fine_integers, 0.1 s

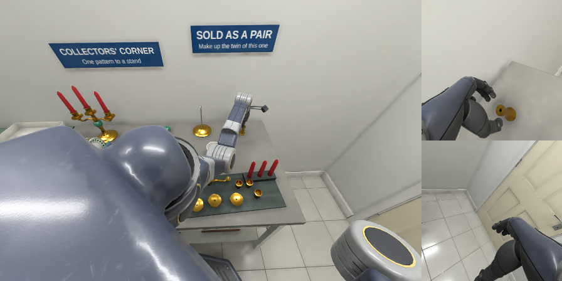R 399 -337 192, 0 0 -100, 100 0 0, 96, tips 15 -12 123, 21 106 124, 4 106 125, -13 107 122, -28 104 102. L 641 530 87, 0 0 -100, -80 -60 0, 43, tips 15 -18 124, 23 -76 125, 6 -77 125, -10 -40 66, -22 -39 60. Base. Head 55 46. Camera 80 67 663, 39 57 -72, 82 -57 0
39863,-33734,19242,-22197,-22203,32,9600,1494,-1202,12307,2112,10563,12425,394,10632,12533,-1255,10667,12163,-2816,10435,10223,64074,53026,8732,28031,-14109,-2,4310,1493,-1806,12381,2347,-7582,12521,583,-7651,12482,-987,-4037,6643,-2153,-3894,6008,0,0,0,9625,8044

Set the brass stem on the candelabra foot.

39861,-33805,19220,-22196,-22206,13,9600,1492,-1200,12307,2113,10562,12425,393,10631,12533,-1256,10666,12164,-2816,10434,10224,63993,53020,8805,28031,-14116,-5,4341,1505,-1774,12386,2324,-7657,12509,581,-7668,12487,-989,-4041,6651,-2133,-3893,6015,1,-4,-1,9620,8044
